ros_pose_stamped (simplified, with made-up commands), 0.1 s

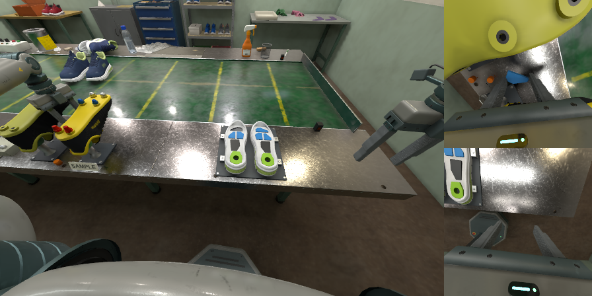R 441 -391 207, 0 0 -100, 0 -100 0, 88. L 568 743 86, -1 -7 -100, 98 -21 0, 63. Base. Head 8 49. Camera 132 12 544, 64 9 -76, 14 -99 0
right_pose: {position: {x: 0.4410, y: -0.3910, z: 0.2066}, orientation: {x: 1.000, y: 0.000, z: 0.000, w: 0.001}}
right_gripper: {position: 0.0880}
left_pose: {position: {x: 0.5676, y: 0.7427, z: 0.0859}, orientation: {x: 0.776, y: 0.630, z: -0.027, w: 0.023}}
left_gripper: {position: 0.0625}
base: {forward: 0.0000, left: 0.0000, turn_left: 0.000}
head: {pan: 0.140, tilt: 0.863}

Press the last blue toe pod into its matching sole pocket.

right_pose: {position: {x: 0.4408, y: -0.3912, z: 0.2066}, orientation: {x: 1.000, y: 0.000, z: 0.000, w: 0.001}}
left_pose: {position: {x: 0.5674, y: 0.7425, z: 0.1476}, orientation: {x: 0.776, y: 0.630, z: -0.028, w: 0.023}}
left_gripper: {position: 0.0514}
head: {pan: 0.138, tilt: 0.862}
